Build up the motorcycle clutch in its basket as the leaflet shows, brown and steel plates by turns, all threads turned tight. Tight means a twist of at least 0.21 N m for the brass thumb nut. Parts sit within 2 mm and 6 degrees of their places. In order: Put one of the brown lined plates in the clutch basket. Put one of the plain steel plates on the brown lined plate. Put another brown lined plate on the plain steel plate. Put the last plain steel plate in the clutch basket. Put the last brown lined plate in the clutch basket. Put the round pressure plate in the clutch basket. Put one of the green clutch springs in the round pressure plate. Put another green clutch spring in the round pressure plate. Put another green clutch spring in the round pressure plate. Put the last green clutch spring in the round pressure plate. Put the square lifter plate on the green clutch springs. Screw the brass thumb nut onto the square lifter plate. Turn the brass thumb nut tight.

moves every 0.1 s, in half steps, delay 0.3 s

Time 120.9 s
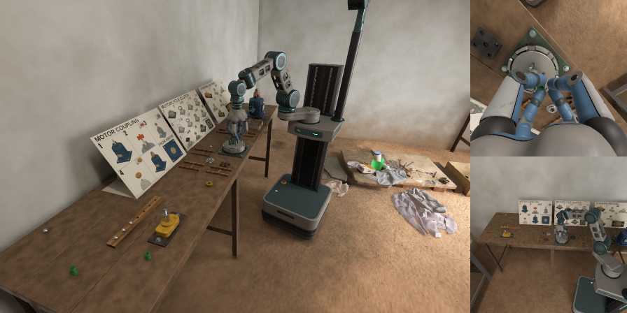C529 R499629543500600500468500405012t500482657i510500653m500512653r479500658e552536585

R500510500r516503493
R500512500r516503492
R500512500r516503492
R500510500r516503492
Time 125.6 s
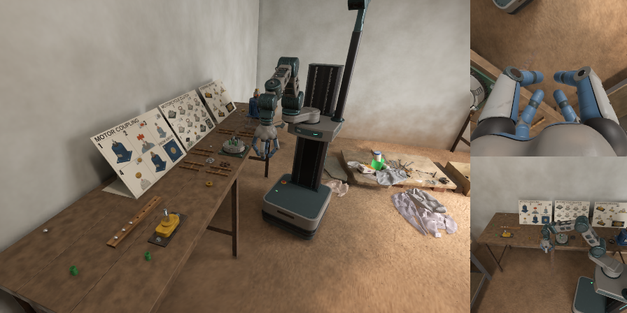C529 R534634499500600500468501405034t500474657i526500658m500526658r474500658e564541558

hold
hold
hold
B505500505
B513500515
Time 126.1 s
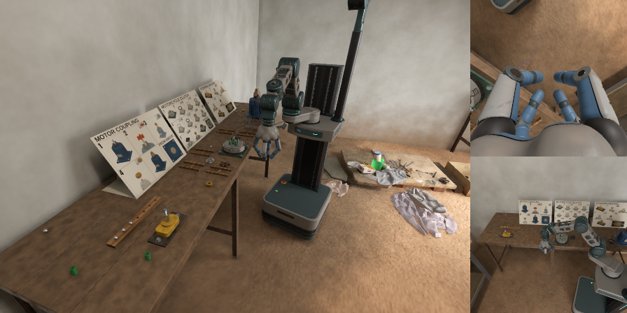C529 R535635498500600500468500405034t500474657i526500658m500526658r474500658e565541557

B523501527
R502502496 B532501537
B540502544
R501502498 B548502552
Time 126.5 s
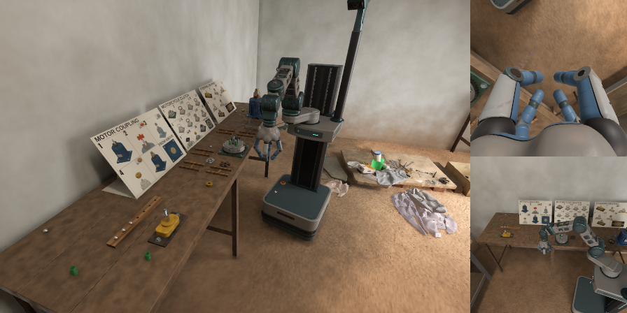C529 R538635490500600500472500404034t500474657i526500658m500526658r474500658e565541550

B554503560
R502502496 B559504566
B564504571
B567504572
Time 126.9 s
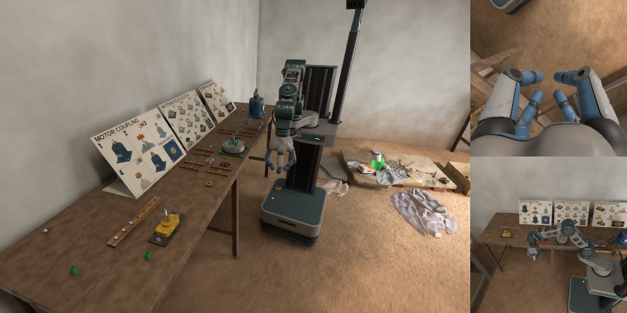C529 R551635459500600500487500401034t500474657i526500658m500526658r474500658e568541523

B568505574
B568505576
B566505573
B564504569
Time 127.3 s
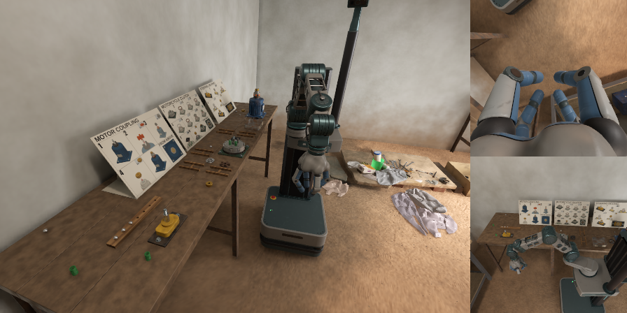C529 R577635420501600500510500400034t500474657i526500658m500526658r474500658e580541487

B560504564
B555503559
B548503553
B541502545
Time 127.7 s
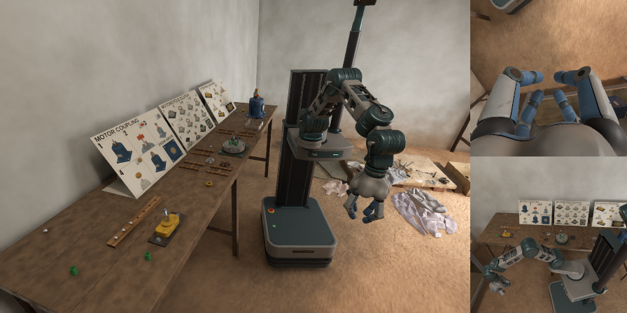C529 R610635389500600500531500405034t500474657i526500658m500526658r474500658e598541455

R499498502 B533502535
R497498501 B524501525
B514501514
R495498502
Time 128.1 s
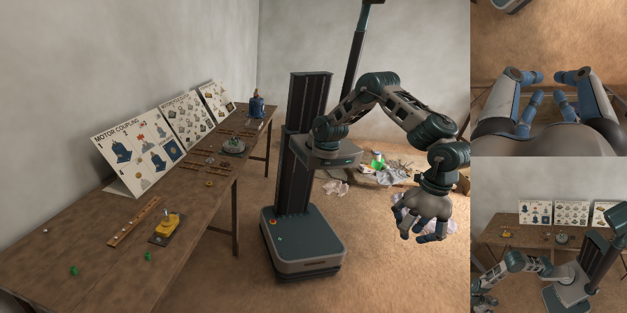C529 R635635373500600501544500410034t500474657i526500658m500526658r474500658e614541436

B503501498
B505501492
B509501484
B514501476
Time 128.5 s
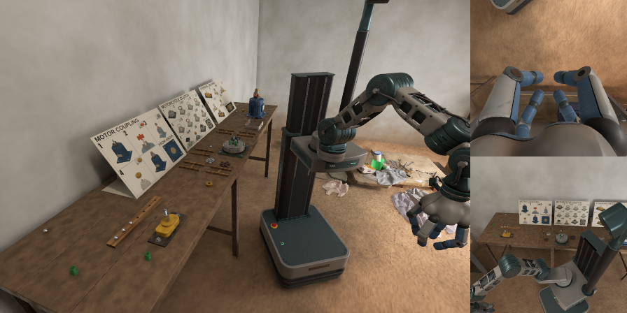C529 R638635370500600500546500411034t500474657i526500658m500526658r474500658e616541432

R498500499 B518500468
B521500460
R496500498 B524500454
B528499448
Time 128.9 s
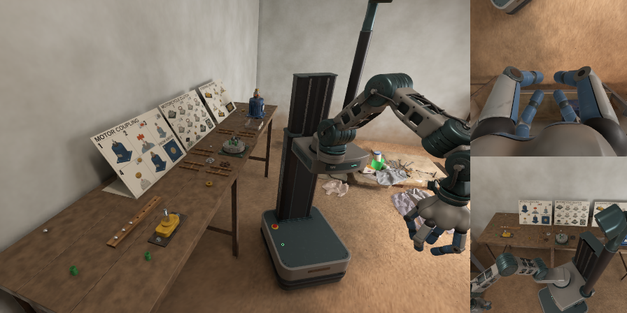C529 R630635363500600500541500409034t500474657i526500658m500526658r474500658e612541426

B532499439
B535498434
B537498430
R497500501 B540497426
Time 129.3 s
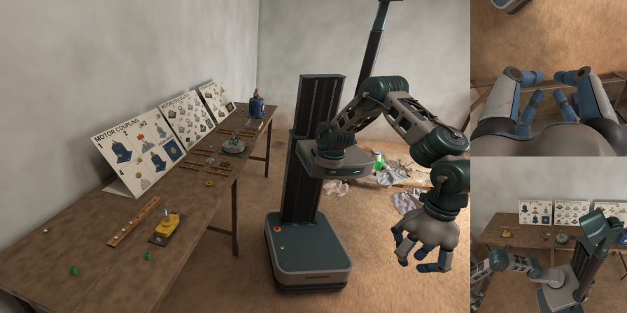C529 R609635349500600500528500404034t500474657i526500658m500526658r474500658e599541415

B542497423
R498500499500502500500 B544496420
B546496417
B548495416
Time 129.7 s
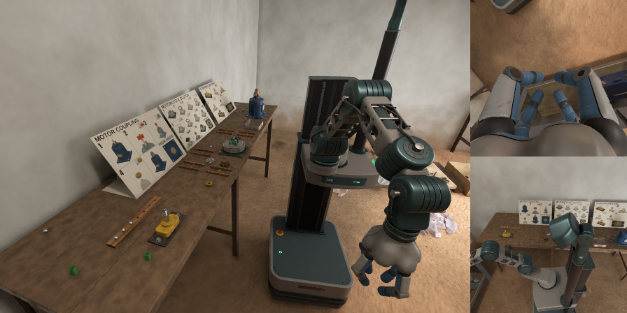C529 R579635338500600500510500401034t500474657i526500658m500526658r474500658e585541405

B549495415
R497500501 B550495415
B550495416
B550495417
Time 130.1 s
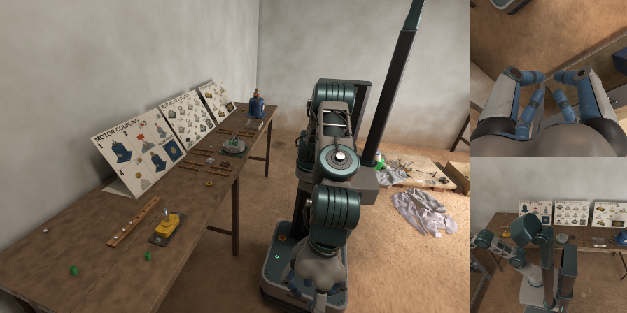C529 R529635330500600500482500402034t500474657i526500658m500526658r474500658e550541393

B549495418
B549495419
B548495421
R500500500 B547495423
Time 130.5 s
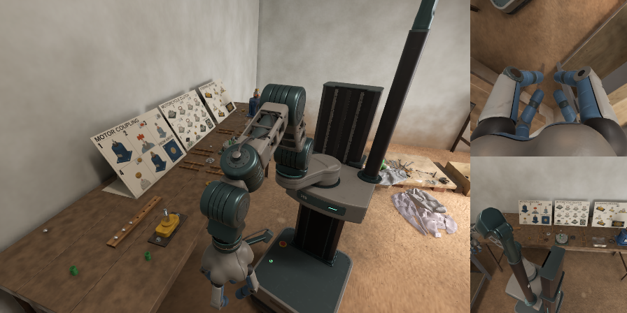C529 R482635335500600500457500410034t500474657i526500658m500526658r474500658e519541391

B546496426
B544496430
B542496432
R502500501 B539496435
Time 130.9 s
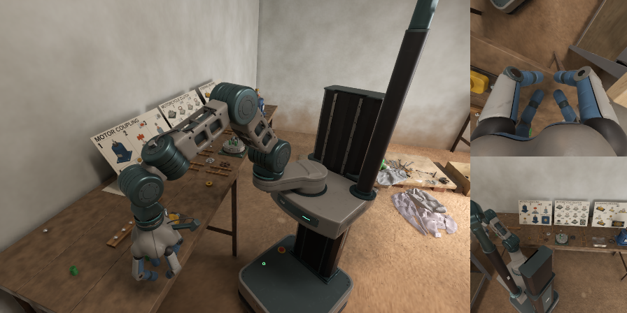C529 R441635351500600500436500423034t500474657i526500658m500526658r474500658e490541396

B537497441
B534497446
B531497450
B527497456
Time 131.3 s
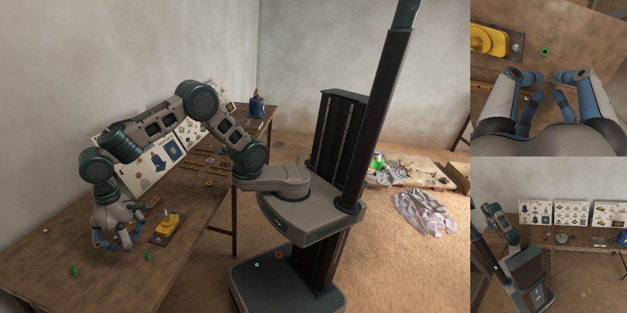C529 R410635372500600500421500438034t500474657i526500658m500526658r474500658e467541406

R500498500 B524498464
B521498471
R502500496 B517498476
B513499481
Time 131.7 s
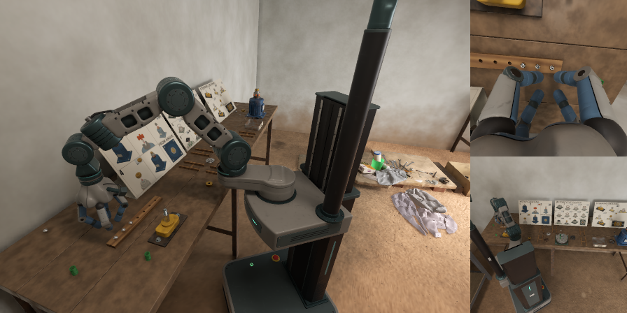C529 R390635392500600500413500451034t500474657i526500658m500526658r474500658e452541416

B510499487
R501498498500498500500 B506499492
hold
hold
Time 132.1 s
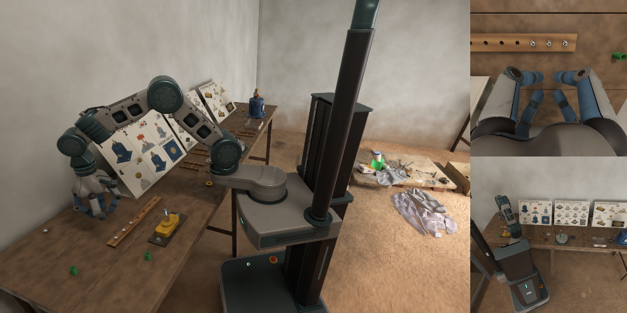C529 R382635400500600500410500457034t500474657i526500658m500526658r474500658e445541421

hold
hold
R500500491 B500500500
R501500478
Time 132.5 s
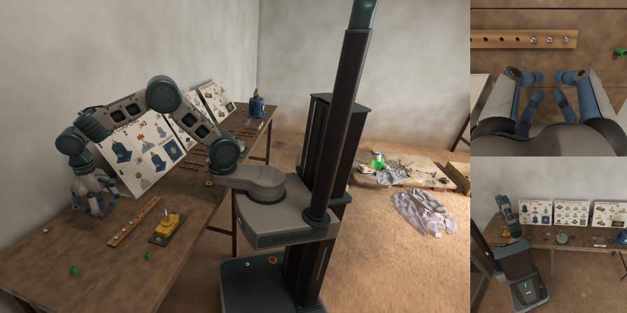C529 R382635400500600500410500456034t500474657i526500658m500526658r474500658e445541421

R500502461
R501502444
R501502424
R501502409
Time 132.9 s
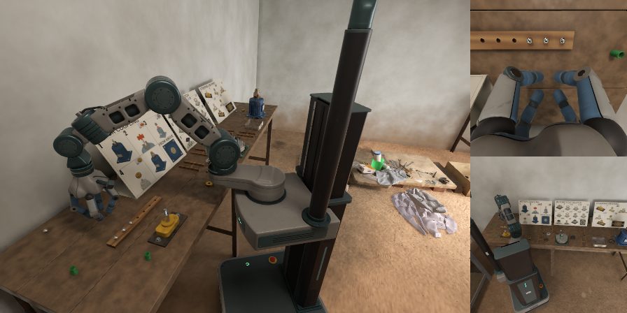C529 R382635396500600500410500456034t500474657i526500658m500526658r474500658e444542418

R497502403
R494502404
R493500412
R491500422
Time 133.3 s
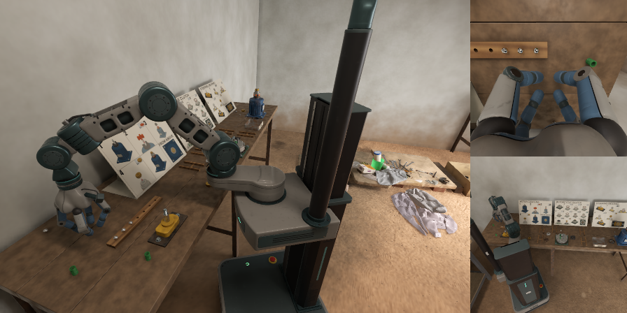C529 R382635378501600500410500456034t500474657i526500658m500526658r474500658e442545407

R492502438
R495504452
R497506468
R498506484
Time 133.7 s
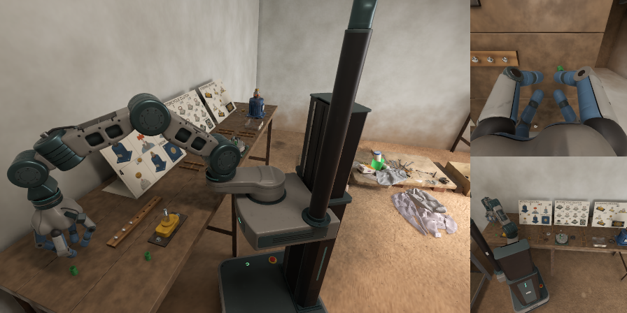C529 R380635361501600500410501456034t500474657i526500658m500526658r474500658e440550396

R498504495
hold
hold
hold
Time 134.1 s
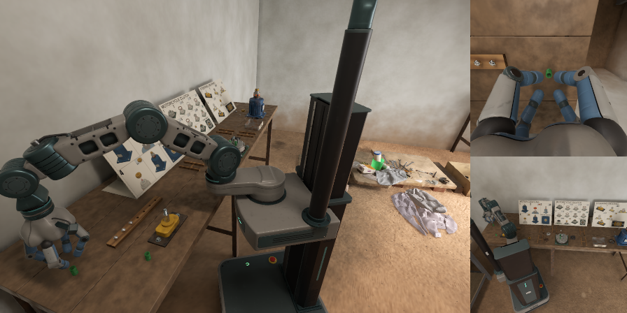C529 R380637356501600500410500456034t500474657i526500658m500526658r474500658e439553393

R502510501
R500522500
R500536500
R500544500
R500542500
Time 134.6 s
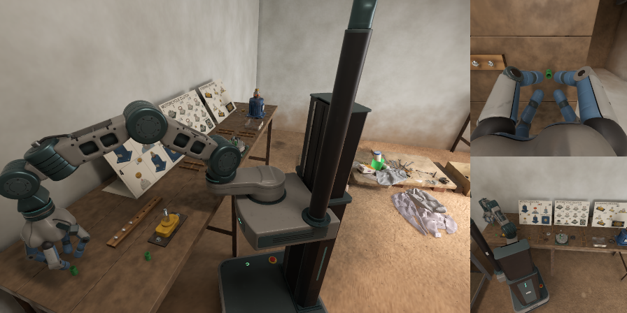C529 R380639357500600500410500456034t500474657i526500658m500526658r474500658e439553393

R500534500
R500522500
R500512500
R500506500
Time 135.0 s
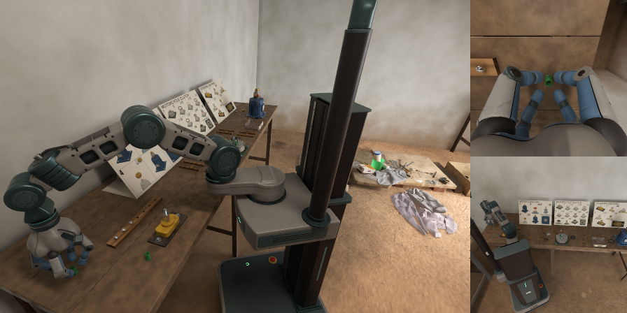C529 R380647356501600500410501456034t500474657i526500658m500526658r474500658e437556392

hold
hold
Rt500506500i494500500m500494500r506500500
Rt500512500i488500500m500488500r512500500
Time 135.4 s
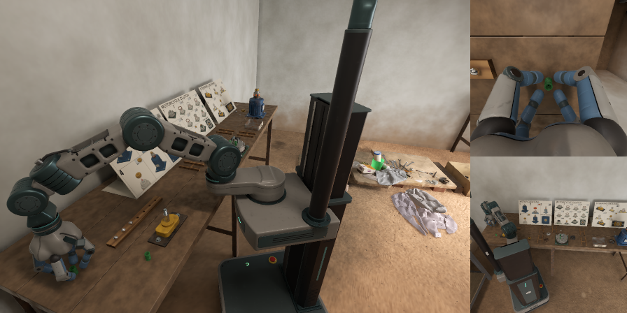C529 R380649356500600500410500456034t500474657i526500658m500526658r474500658e436557391

Rt500512500i488500500m500487500r512500500
Rt500502499i497500499m500497499r503500499
Rt500504497i493500496m500492496r507500496
Rt500507496i489500494m500489494r511500494
Rt500508497i488500494m500488494r512500494
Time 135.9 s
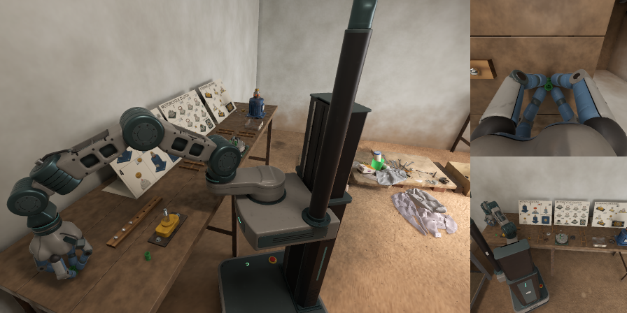C529 R380649356500600500410500456013t500485658i516500658m500516658r484500658e436557391

Rr510500495
Ri490500495
hold
hold
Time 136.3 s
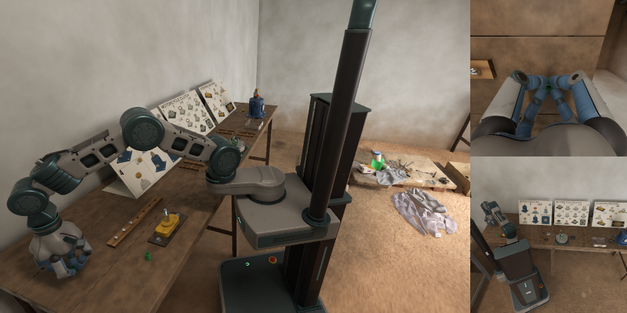C529 R380649356500600500410500456010t500486656i515500656m500515656r485500656e436557391

R500490500
R502476501
R503460503
R506452511500502500500
R514450532500504500500
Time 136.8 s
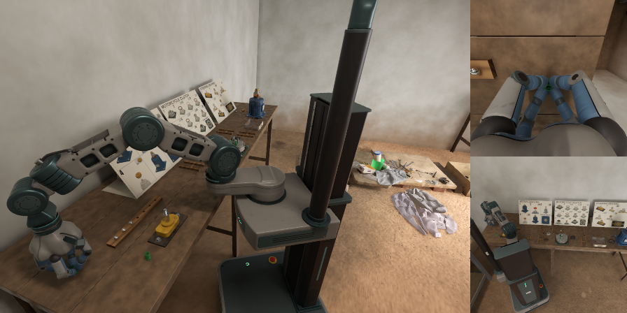C529 R380648356500600500410500456010t500486656i515500656m500515656r485500656e437556392

R523456556500506500500
R533464578500510500500
R540472592500512500500
R544480598501512498500e541456575
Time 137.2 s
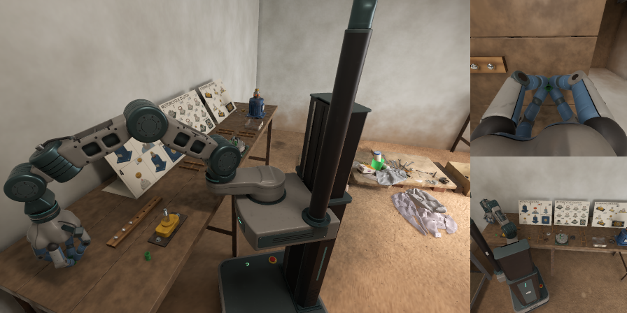C529 R382638361500600500409500458010t500486656i515500656m500515656r485500656e442548398

R543484600501512498500e541464575
R543488600501512498500
R544490598501512498500
R546492599501512498500
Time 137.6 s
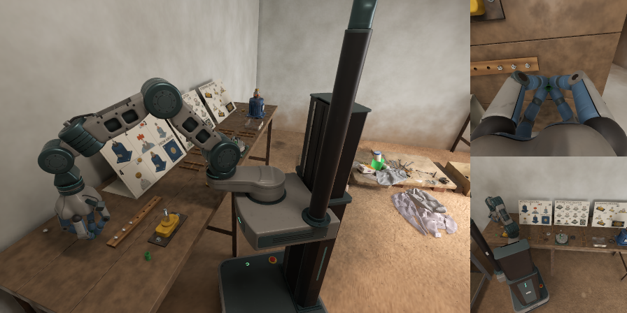C529 R390633380499600500406499465010t500486656i515500656m500515656r485500656e451538413

R545492601501512498500
R545492601501512498500
R544492598501510498500
R544492598501510498500
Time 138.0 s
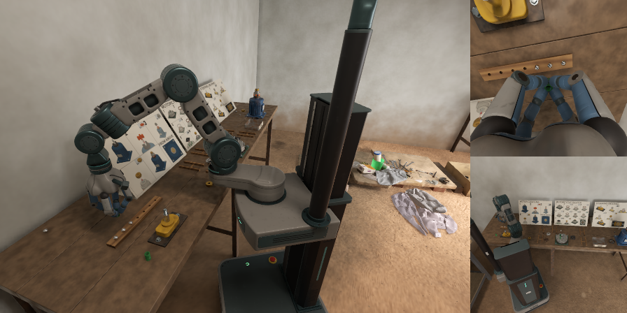C529 R400631402499600500403499474010t500486656i515500656m500515656r485500656e461532427

R546492599501510498500
R546492599501510498500
R547492597501510498500
R547494597501510498500
